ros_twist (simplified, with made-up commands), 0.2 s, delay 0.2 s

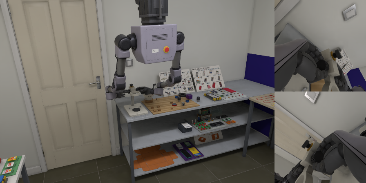R 466 -57 978, 13 99 0, 99 -13 0, 33, tips 15 21 124, 22 69 125, 5 69 125, -12 43 55, -28 40 51. L 480 47 980, -15 -99 0, -96 15 26, 32, tips 16 -22 124, 22 -69 125, 5 -71 125, -12 -43 56, -28 -40 51. Base. Camera -1319 721 1639, 87 -38 -33, -41 -91 -5

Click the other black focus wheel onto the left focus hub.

right_twist: {linear: {x: -0.001, y: 0.001, z: 0.000}, angular: {x: 0.00, y: 0.00, z: 0.00}}
right_gripper: {position: 0.018}
right_thumb: {thumb_x: 0.001, thumb_y: 0.015, thumb_z: -0.010}
right_index: {index_x: 0.000, index_y: -0.007, index_z: -0.003}
right_middle: {middle_x: 0.000, middle_y: -0.005, middle_z: -0.005}
right_ring: {ring_x: 0.000, ring_y: 0.000, ring_z: 0.000}
right_little: {little_x: 0.000, little_y: 0.000, little_z: 0.000}
left_twist: {linear: {x: 0.000, y: -0.001, z: 0.000}, angular: {x: 0.00, y: 0.00, z: 0.00}}
left_gripper: {position: 0.018}
left_thumb: {thumb_x: 0.000, thumb_y: 0.000, thumb_z: 0.000}
left_index: {index_x: 0.000, index_y: 0.000, index_z: 0.000}
left_middle: {middle_x: 0.000, middle_y: 0.000, middle_z: 0.000}
left_ring: {ring_x: 0.000, ring_y: 0.000, ring_z: 0.000}
left_little: {little_x: 0.000, little_y: 0.000, little_z: 0.000}
cmd_vel: {linear: {x: 0.000, y: 0.000}, angular: {z: 0.00}}
